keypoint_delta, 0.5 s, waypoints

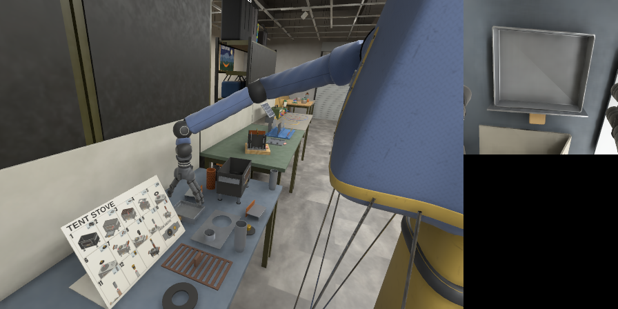R -216 618 1022, 0 100 0, 94 0 -34, 152, tips 0 -92 177, 15 91 178, -15 91 178. Base. Camera 721, 2 34 94, 100 -5 0

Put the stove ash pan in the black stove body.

R499573502501500503500501500t500501500i500500500m500499500 B500500500
